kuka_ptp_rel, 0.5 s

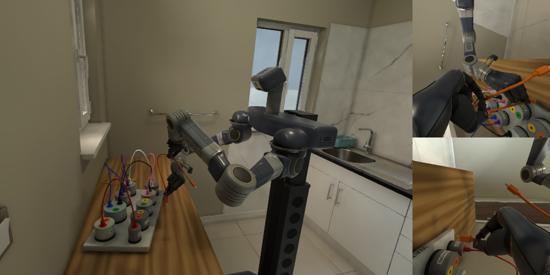R joints 56 62 -90 105 98 -40 -95, 482 -30 995, 65 39 -65, -39 91 16, 0, tips 15 37 126, 16 53 126, 7 45 63, -10 42 56, -22 42 51. L joints 27 91 -63 85 113 -78 -74, 472 -20 1164, 39 -27 -88, 58 82 0, 0, tips 18 -38 108, 19 -52 109, 7 -45 62, -10 -44 56, -22 -42 51. Torso joints 600. Base. Camera 592 895 1504, -27 -93 -26, -96 27 6

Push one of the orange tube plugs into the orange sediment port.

R: PTP_REL {A1 -13.57, A2 4.85, A3 3.25, A4 -14.21, A5 -7.82, A6 8.27, A7 11.27}
R: GRIP(0.2)
R: SET_thumb({thumb_x 0.1, thumb_y 5.9, thumb_z -2.0})
R: SET_index({index_x 1.3, index_y -6.7, index_z -2.5})
L: PTP_REL {A1 4.73, A2 -7.52, A3 0.40, A4 -7.21, A5 -2.29, A6 0.94, A7 -18.47}
SET_torso({t1 -0.8})
